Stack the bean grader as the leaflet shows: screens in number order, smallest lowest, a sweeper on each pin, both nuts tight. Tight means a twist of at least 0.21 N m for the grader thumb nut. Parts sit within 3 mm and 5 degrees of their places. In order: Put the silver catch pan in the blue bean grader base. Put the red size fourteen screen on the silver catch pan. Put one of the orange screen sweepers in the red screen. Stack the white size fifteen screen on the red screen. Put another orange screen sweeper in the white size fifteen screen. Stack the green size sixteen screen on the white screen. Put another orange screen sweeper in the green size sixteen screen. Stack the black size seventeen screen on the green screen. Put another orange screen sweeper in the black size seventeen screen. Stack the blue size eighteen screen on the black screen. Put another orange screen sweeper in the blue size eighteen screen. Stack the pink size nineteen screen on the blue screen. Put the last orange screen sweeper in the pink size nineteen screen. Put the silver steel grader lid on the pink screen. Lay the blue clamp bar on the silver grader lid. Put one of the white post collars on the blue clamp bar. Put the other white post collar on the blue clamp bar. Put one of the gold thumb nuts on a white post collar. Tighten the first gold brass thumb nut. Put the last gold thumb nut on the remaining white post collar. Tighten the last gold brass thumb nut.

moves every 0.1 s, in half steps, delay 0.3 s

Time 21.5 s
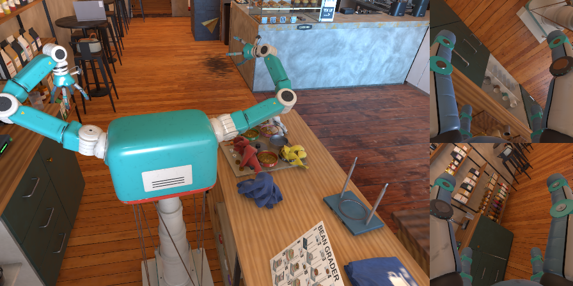C537 R535637642438533571521594474126t500427623i572500623m500573623r428500623e580655544 L334655538500600499597500526126t500573623i573500623m500427623r427500623e305635481

R557610491461526497500e499502506
R540600494465524502500e497508510
R533592493469524504500e496506512
R531588489473522504500e498510512
R530586486474522502500e497510510
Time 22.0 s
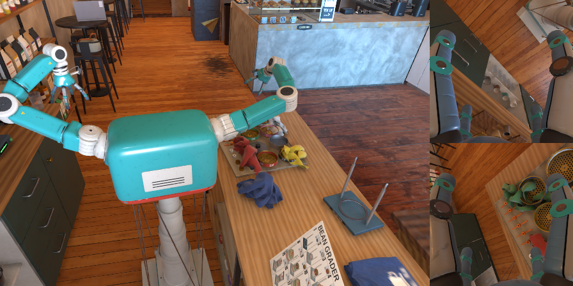C537 R563678639466577555517562424126t500427623i572500623m500573623r428500623e581649538 L334655538500600499597500526126t500573623i573500623m500427623r427500623e305635481

R532582483473522499500e496508512
R532572478475522500500e497506510
R531570476478522499500e498506508
R530566473479520498500e497504510
R530560473479520498500e495502509
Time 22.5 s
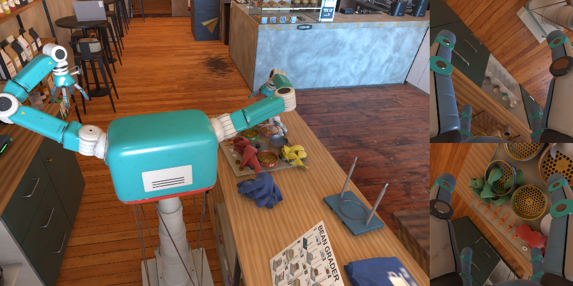C537 R572702635474588539498540408126t500427623i572500623m500573623r428500623e580652542 L334655538500600499597500526126t500573623i573500623m500427623r427500623e305635481

R531554471480520496500e497506510
R531548471482518495500e498506508
R532544469482518495500e496502507
R529540470485516494500e497500505
R528536472485516494500e496502507
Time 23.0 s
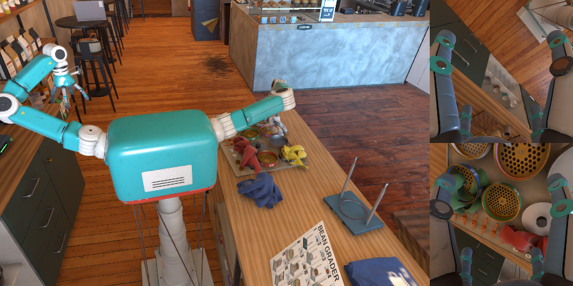C537 R581720627483595525480521404126t500427623i572500623m500573623r428500623e580653544 L334655538500600499597500526126t500573623i573500623m500427623r427500623e305635481

R528532472485516494500e496502507
R527528471488514493500e497498505
R526524473489512494500
R523520474489512494500
R522518475489510494500
